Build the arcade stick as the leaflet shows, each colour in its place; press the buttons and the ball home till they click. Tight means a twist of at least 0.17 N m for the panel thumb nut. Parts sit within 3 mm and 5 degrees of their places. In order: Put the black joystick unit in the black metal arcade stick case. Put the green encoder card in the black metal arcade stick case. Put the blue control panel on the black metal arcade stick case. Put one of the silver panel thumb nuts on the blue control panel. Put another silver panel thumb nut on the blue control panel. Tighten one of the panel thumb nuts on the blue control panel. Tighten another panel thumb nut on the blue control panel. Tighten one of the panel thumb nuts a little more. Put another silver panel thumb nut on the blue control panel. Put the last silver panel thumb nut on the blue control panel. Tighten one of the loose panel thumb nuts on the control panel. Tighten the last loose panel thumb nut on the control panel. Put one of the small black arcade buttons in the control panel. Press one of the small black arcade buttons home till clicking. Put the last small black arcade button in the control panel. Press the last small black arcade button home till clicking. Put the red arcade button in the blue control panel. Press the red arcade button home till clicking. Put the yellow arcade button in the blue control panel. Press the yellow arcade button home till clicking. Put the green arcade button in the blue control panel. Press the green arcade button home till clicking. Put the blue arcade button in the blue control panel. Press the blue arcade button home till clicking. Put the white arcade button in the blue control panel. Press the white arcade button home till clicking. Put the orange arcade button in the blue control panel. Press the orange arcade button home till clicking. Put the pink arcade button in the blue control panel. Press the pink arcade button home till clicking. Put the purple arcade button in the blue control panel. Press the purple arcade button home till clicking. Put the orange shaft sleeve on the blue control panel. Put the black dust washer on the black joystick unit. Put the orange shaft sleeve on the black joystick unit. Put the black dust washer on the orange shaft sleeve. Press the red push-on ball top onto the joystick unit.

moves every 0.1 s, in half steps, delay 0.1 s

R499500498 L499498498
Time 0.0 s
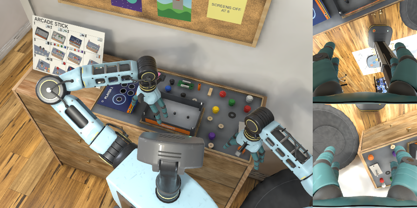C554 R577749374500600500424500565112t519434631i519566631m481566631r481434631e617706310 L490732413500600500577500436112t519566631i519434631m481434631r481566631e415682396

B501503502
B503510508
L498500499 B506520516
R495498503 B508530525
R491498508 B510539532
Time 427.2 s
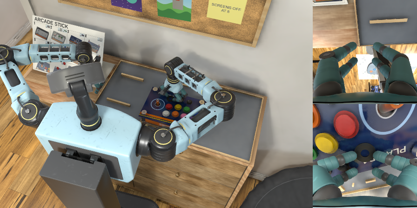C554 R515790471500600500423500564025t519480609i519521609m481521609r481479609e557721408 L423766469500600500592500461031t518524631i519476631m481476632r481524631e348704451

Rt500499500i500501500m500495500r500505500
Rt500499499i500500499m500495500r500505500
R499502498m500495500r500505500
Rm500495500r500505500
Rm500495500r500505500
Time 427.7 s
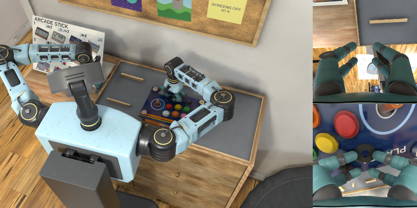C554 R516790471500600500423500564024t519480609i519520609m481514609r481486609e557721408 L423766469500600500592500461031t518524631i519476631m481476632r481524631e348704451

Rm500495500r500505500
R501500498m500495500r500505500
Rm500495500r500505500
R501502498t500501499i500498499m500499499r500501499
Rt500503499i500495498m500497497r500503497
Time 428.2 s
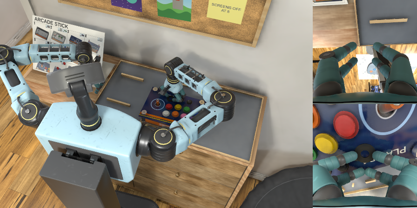C554 R515790471500600500423500564023t519480609i519520609m481507610r481493610e557721408 L423766469500600500592500461031t518524631i519476631m481476632r481524631e348704451

Rt500504499
Ri500495498
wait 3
R498488499
R497470497
R486444492500496500500
R473424484500492500500
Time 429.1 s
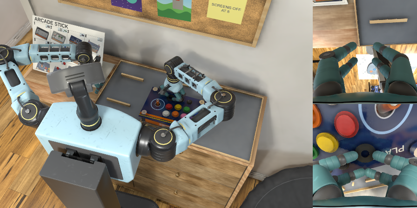C554 R515788471500600500423500564023t519481609i519520609m481506608r481493608e557721408 L423766469500600500592500461031t518524631i519476631m481476632r481524631e348704451

R450416473500484500500
R431422465498478499500
R420448460498476499500
R424478461498476499500
R444508471
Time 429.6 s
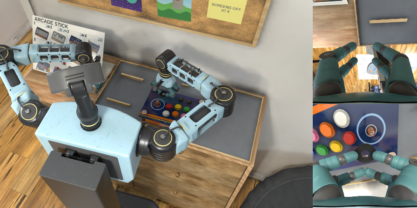C554 R505775466500600500416500555023t519481609i519520609m481506608r481493608e556716409 L423766469500600500592500461031t518524631i519476631m481476632r481524631e348704451

R468526482499490502500e490504512
R486526490
R495516494499498502500
hold
hold
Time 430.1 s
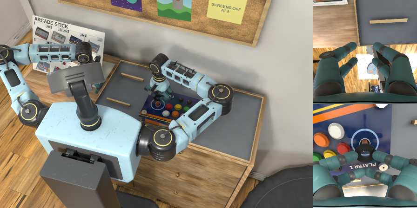C554 R499778464500600500413500550023t519481609i519520609m481506608r481493608e555716411 L423766469500600500592500461031t518524631i519476631m481476632r481524631e348704451

R501500498
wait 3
R501500496
R500500494
R500504494
R499508496
R501512496
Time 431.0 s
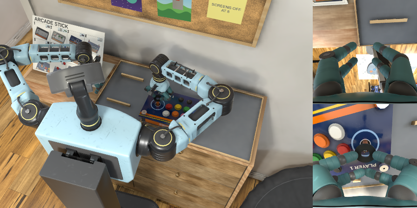C554 R499779463500600500413500549023t519481609i519520609m481506608r481493608e555716411 L423766469500600500592500461031t518524631i519476631m481476632r481524631e348704451

R501514498
R501516498
R501516498
R499516498
R499514496
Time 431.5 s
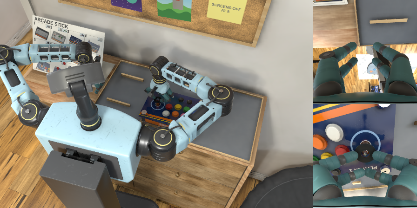C554 R499782463500600500413500549023t519481609i519520609m481506608r481493608e555718411 L423766469500600500592500461031t518524631i519476631m481476632r481524631e348704451

R499514498
R501516498
R501516498
R501516498
R501514498
